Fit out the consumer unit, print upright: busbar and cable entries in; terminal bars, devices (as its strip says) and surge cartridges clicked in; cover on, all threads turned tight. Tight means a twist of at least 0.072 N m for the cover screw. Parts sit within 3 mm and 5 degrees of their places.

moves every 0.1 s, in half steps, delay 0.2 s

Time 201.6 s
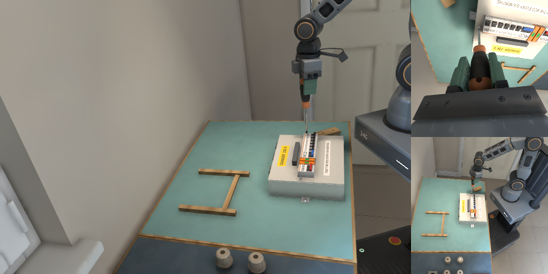C529 R565621514496600498514499401031e626521481

R495500507500386502500
R493500505500386500500
R492500503500386500500
R492498501500386500500
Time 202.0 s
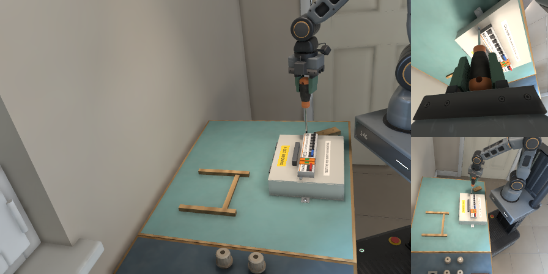C529 R564621516499600496583499444031e624521483

R492500499500384502500
R492500499500384502500
R494500499500388500500
R495500495500386500500
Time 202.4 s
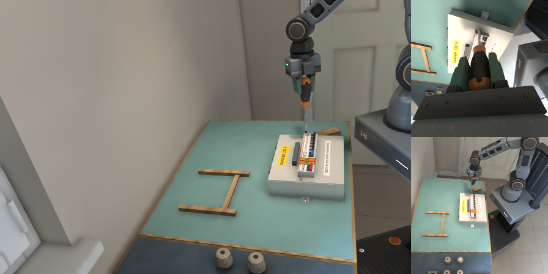C529 R562621516502600496597499525031e621521484

R495500493500386500500
R497500492500386500500
R497500494500386500500
R499500494500386500500
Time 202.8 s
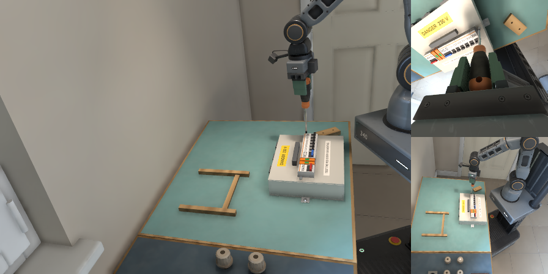C529 R561621515504600499546499589031e620521484

R501500492498386500500
R503498492498388500500
R503498494500386502500
R505500495500384502500
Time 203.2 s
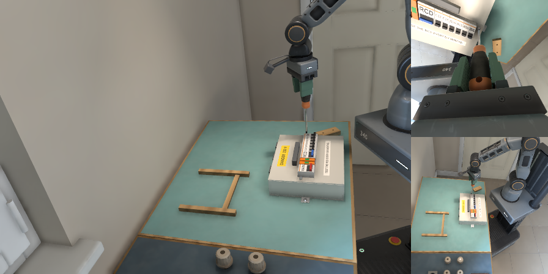C529 R561621513504600502465499594031e621521483

R507500495500386500500
R508500497500386500500
R508500499500388500500
R508500501500386500500
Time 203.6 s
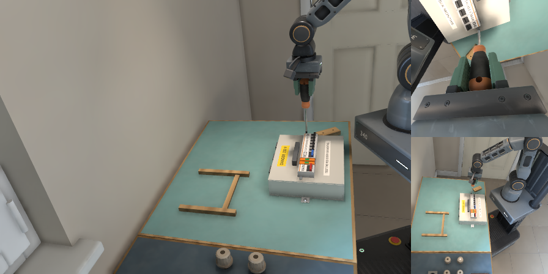C529 R562621512500600504406499535031e624521482

R506498501500386500500
R506500503500386500500
R507500505500392502500
R504500503500432502500
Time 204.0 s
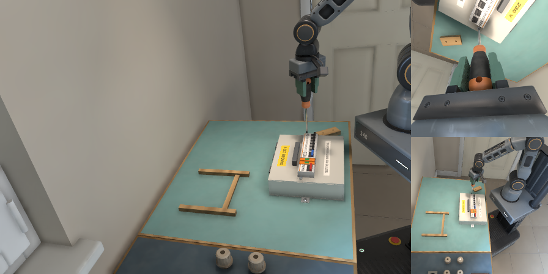C529 R564621512497600503411499454031e626521481

R500498500500474500500
hold
R500500500
hold
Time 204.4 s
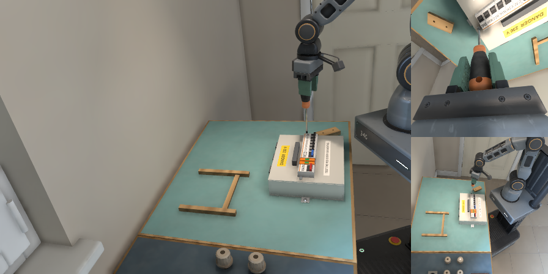C529 R564621512496600502437499422031e627521481

R502504500
R500510500500508500500
R498510498500546500500
R496508497500590500500
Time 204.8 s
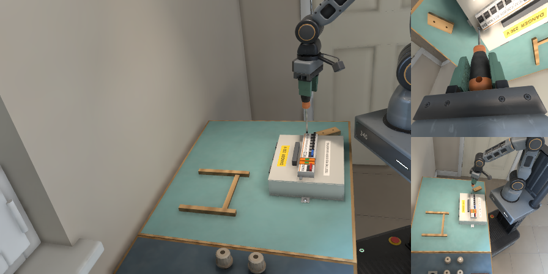C529 R565622512496600502436499423031e627521481

R493506495500612500500
R494506497500616500500
R492506499500618500500
R492506501500618500500
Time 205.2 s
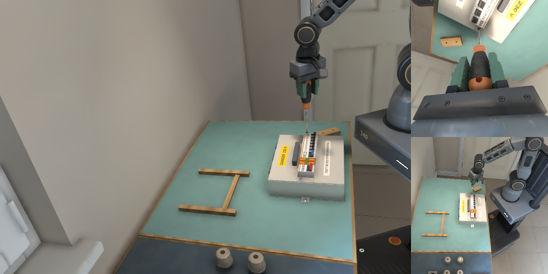C529 R564623512498600505403499476031e625521481

R492506503498616500500
R493506505498618500500
R495506505500616500500
R495506505500616500500
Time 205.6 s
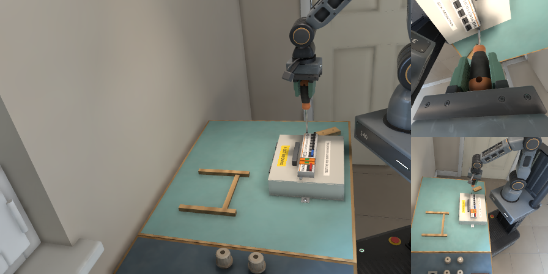C529 R562623512502600504419499558031e623521482

R497506506500618500500
R499506508498618500500
R501506508498618500500
R501506508500616500500
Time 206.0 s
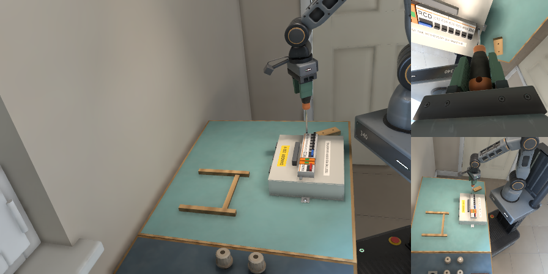C529 R561623514505600502490499600031e620521484

R503506506500618500500
R505506505500618500500
R506506503500618500500
R506506503500618500500
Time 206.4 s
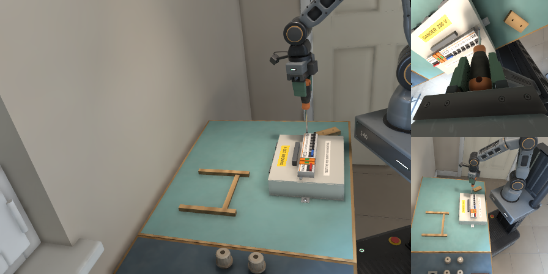C529 R562623515505600498569499572031e619522485

R508506501500618500500
R508506499500618500500
R508506497500616500500
R506506497500608500500
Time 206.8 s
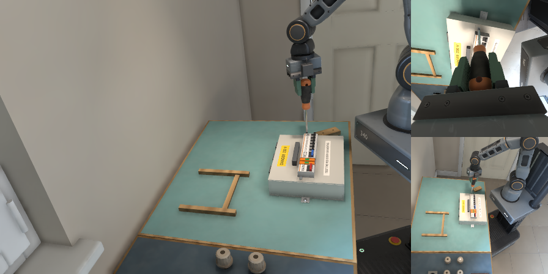C529 R563623516501600495600499495031e620521485

R504498498500570500500
R500492500500520500500
R498490500500458502500
R494494503500410502500
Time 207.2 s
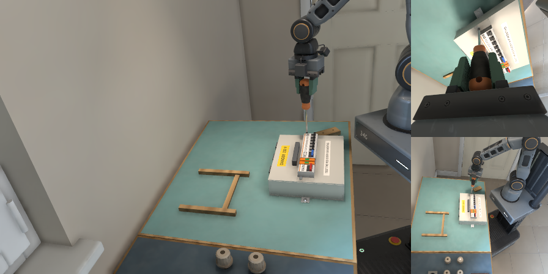C529 R564623515498600496578499438031e623521483

R492498503500388500500
R490500501500384500500
R492500499500384500500
R494500497500384500500
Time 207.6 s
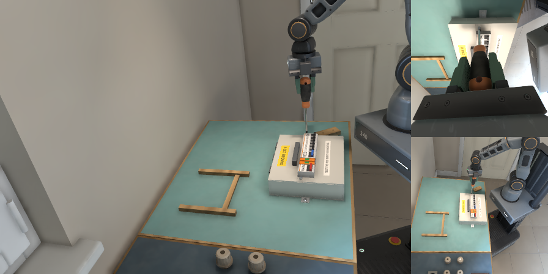C529 R563621516501600495600499497031e622521484

R493500495500384500500
R495500495500384500500
R497500494498384500500
R497500492498384500500
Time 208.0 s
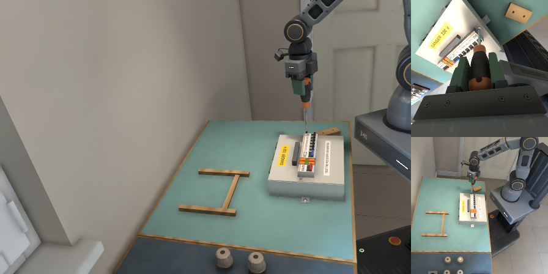C529 R562622515504600498567499574031e620521484

R499500492500386500500
R501498492500384502500
R503498492500384502500
R503500494500384500500
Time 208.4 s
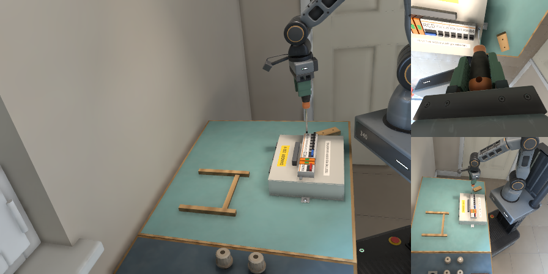C529 R561622513505600501488499599031e620521484

R505500493500384500500
R505500495500384500500
R508498497500384500500
R508500499500384500500
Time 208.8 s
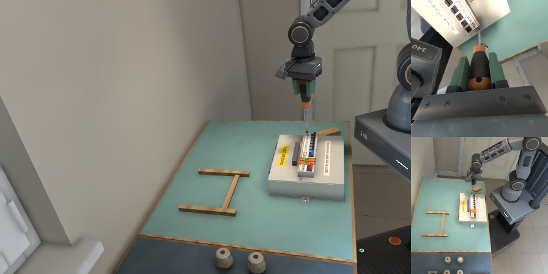C529 R562622512502600504417499556031e623521482

R508500501500386500500
R508498503500384500500
R506498503500382500500
R504500503498392500500
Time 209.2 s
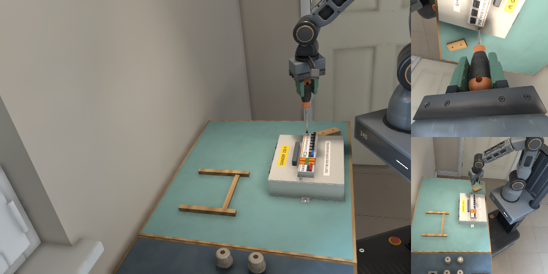C529 R564622512498600505403499475031e626521481

R504500503498430500500
R502500502
hold
hold
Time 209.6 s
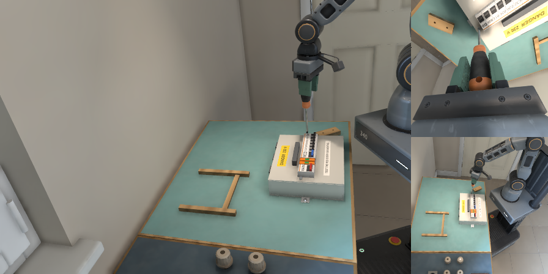C529 R565622513496600502437499423031e627521481

R498504500
R498510500502506500500
R496510499502546500500
R494508497500590500500
R494506497500612500500
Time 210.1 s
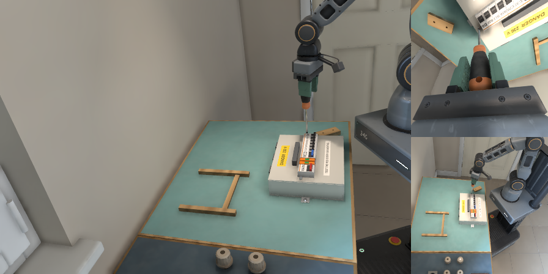C529 R565623513496600502435499424031e626521481

R492506499500618500500
R492506499500618500500
R492506501500616500500
R492506503500616500500
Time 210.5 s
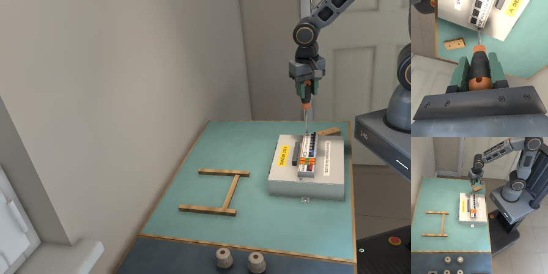C529 R563623512499600504401500488031e624521482

R492506503500618500500
R493506505500618500500
R495506507500618500500
R497506508500618502500
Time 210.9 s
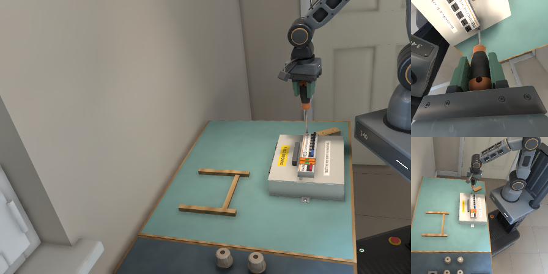C529 R562623513503600504425500566031e621521483

R499506508500618502500
R499506508502618502500
R499506508500618500500
R501506508500618502500
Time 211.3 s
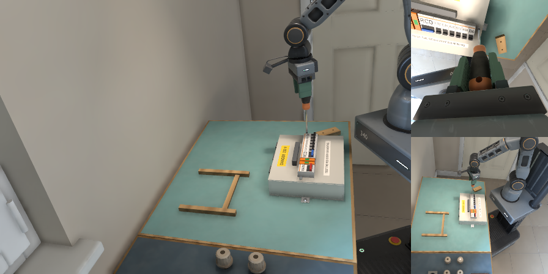C529 R561623514505600501501499600031e619522484

R505506505502616502500
R504506503502618502500
R506506503502616502500
R506506503502618502500
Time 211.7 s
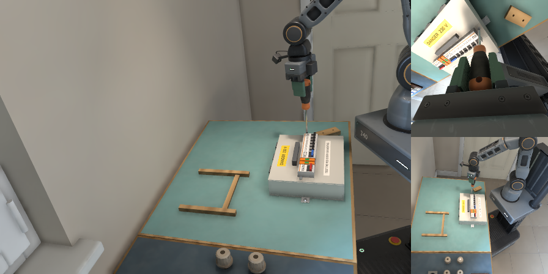C529 R562623516505600497577499564031e618522485

R506506501502618502500
R506506499502618502500
R506504499502610502500
R504498500502570502500
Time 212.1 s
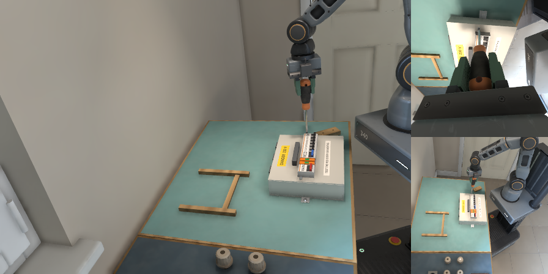C529 R563623516501600495599498484031e621521485

R500490500500520502500
R496490502500458502500
R494494503500410502500
R490500503500388500500
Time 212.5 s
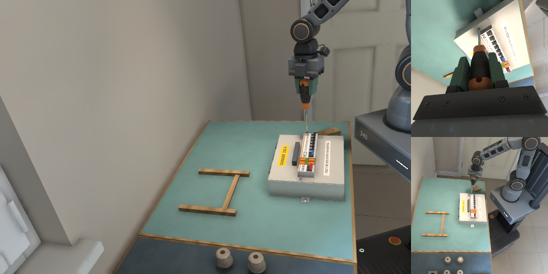C529 R564622516498600495579499439031e623521483

R490500501500384500500
R492500499500384500500
R494498497500386502500
R493500495500384500500
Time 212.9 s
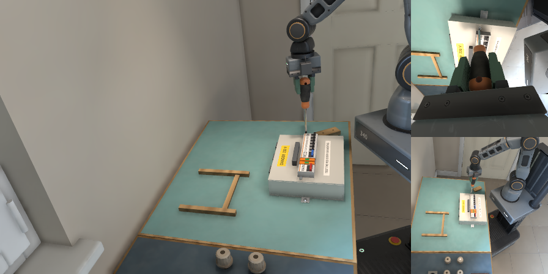C529 R563622516501600495600499509031e621521484

R495500495500382500500
R497500492500382500500
R497500492498384500500
R499500492500384500500
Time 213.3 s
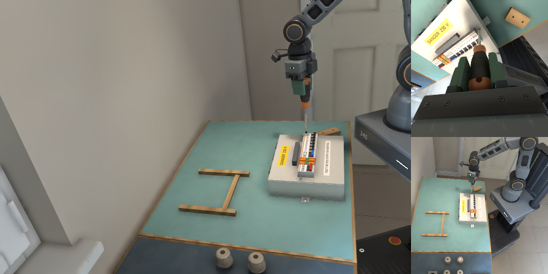C529 R561622515504600498559499581031e619521485

R501500492500386500500
R503500492500384500500
R503498494500384502500
R505498495498384502500
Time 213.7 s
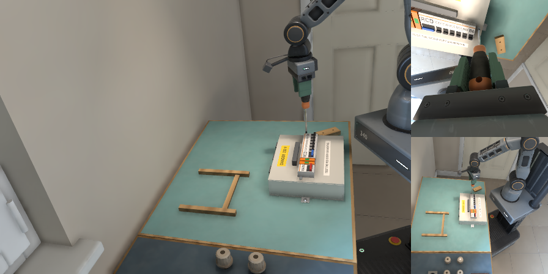C529 R561622513505600502478499598031e620521484

R507500495500384500500
R506500497500384500500
R508500497500384500500
R510500501500386500500
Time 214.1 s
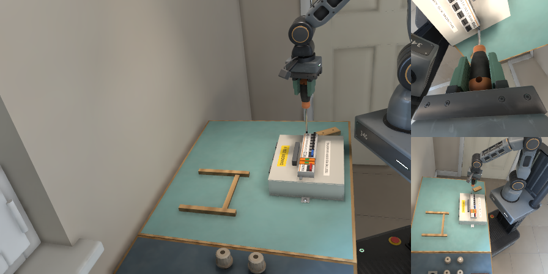C529 R562622512501600504412499547031e623521482

R508498503500382500500
R506498503500382500500
R504500503500392500500
R504500503500432500500
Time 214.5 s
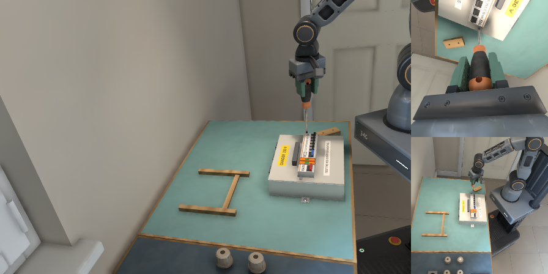C529 R564622512498600504407499464031e626521481

hold
R500500500500496500500
hold
hold
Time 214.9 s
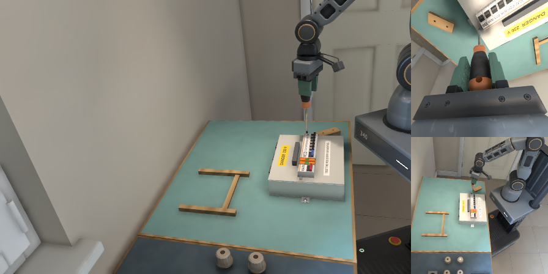C529 R565622513496600502437500423031e627521481

R500504498
R498510498500508502500
R496512497500546500500
R493508495500590500500
R493508495500612500500
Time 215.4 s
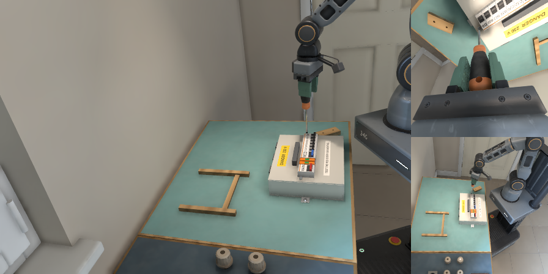C529 R565623512496600503435500424031e626521481

R492508497500618502500
R492508499500616502500
R492508501498616500500
R492508503498616502500
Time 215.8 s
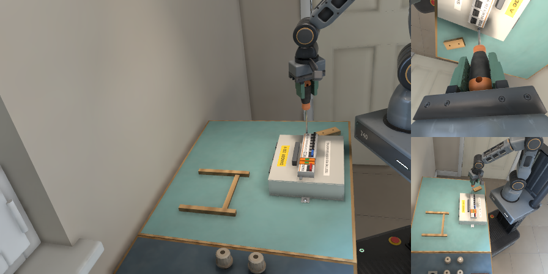C529 R563623512499600505401500487031e624521482

R492508503500618502500
R493508505500618502500
R495508507498618502500
R495508507498618502500
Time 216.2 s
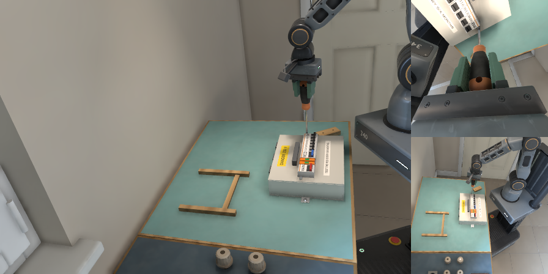C529 R562623512503600505425499566031e621521483

R497508506500618502500
R499508506500618502500
R501508508498620502500
R503506508498618502500
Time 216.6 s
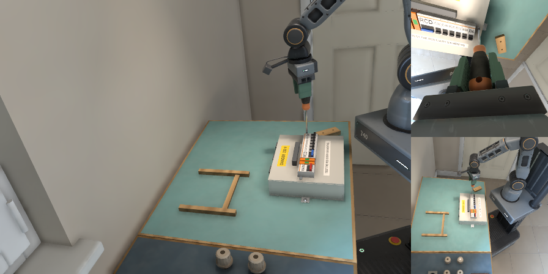C529 R561623514506600501500499600031e618522484

R503506506500618502500
R504508503500618502500
R506508503500618502500
R506508501500618502500
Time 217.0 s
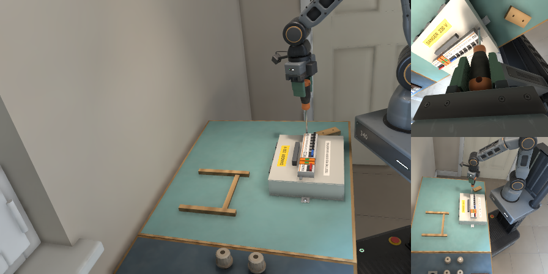C529 R562623515505600497576498565031e618522485

R506508499502618502500
R506508497502618502500
R506506497500610502500
R504498498500570502500
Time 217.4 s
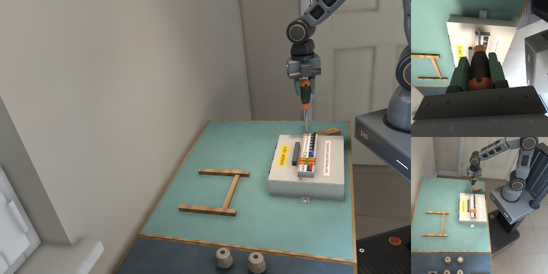C529 R563623516501600495599498485031e620521485

R500492498500520502500
R496490500500458502500
R494494503500412502500
R492500503500390500500
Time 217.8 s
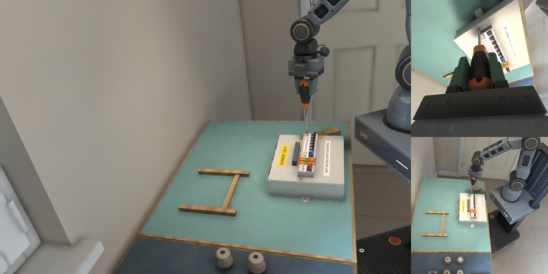C529 R564623515498600496579499439031e623521483

R490500501500384500500
R492500499498384500500
R494500499500384500500
R494500497500384500500
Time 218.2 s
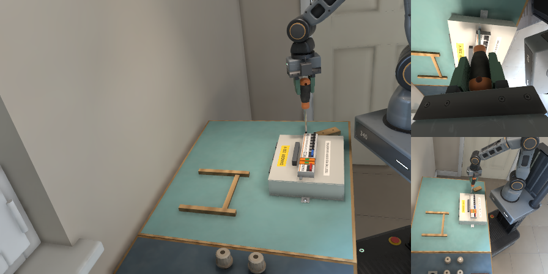C529 R562622516501600495600499508031e621521484

R495500493500384500500
R497500492498386500500
R497500492498384500500
R499498492500384502500
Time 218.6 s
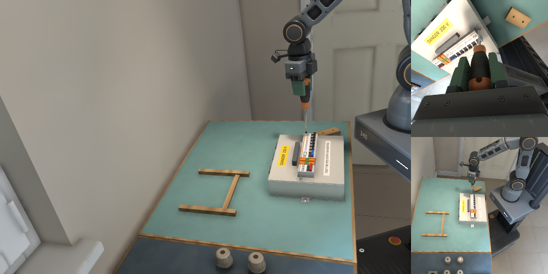C529 R561622515505600498559499581031e619522485

R501498492500384502500
R503500492500384500500
R503500494500384500500
R505500495500386500500
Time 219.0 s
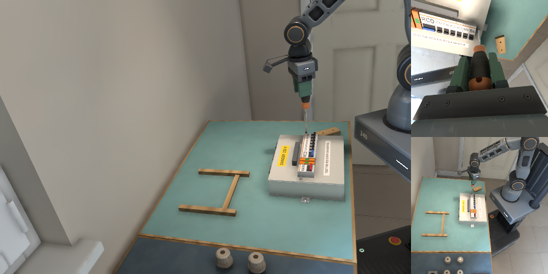C529 R561622513504600502478499597031e620521484

R507500495500386500500
R506500497500384500500
R508498499500384500500
R508498501498384500500
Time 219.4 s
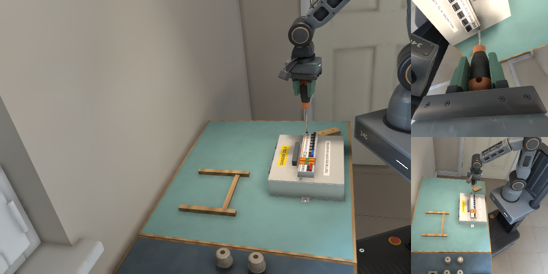C529 R562622512502600505412499547031e623521482

R508500501498384500500
R506500503500384500500
R506500503500392502500
R504500503500430502500
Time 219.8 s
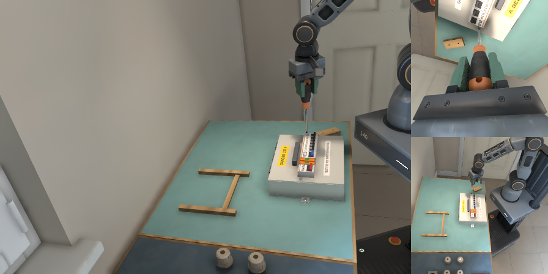C529 R564622512498600504407500464031e625521481

hold
R500498500500496500500
hold
hold
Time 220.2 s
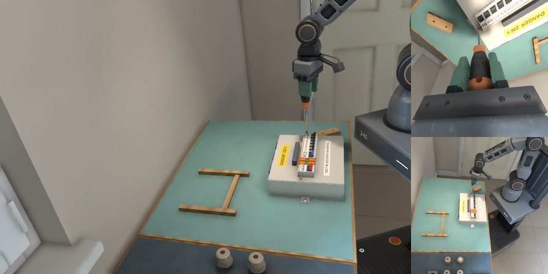C529 R564622512496600503437499423031e627521481

R500506502
R500512502500508500500
R498512498500546500500
R496508497500590500500
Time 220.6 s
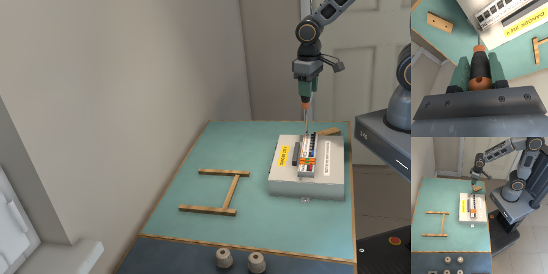C529 R565622512496600502437499422031e626521481

R494508497500612500500
R492508497500616500500
R492508499500618500500
R492508501500616500500
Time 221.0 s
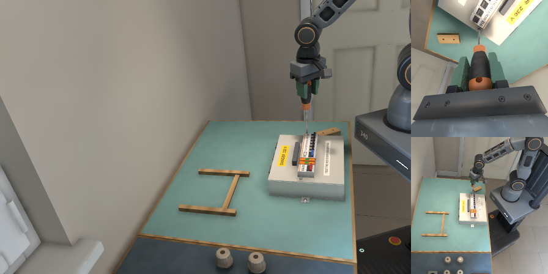C529 R564623512497600504406499466031e625521481

R492508503500618500500
R493508505500618500500
R495508505500618500500
R495508507500618500500
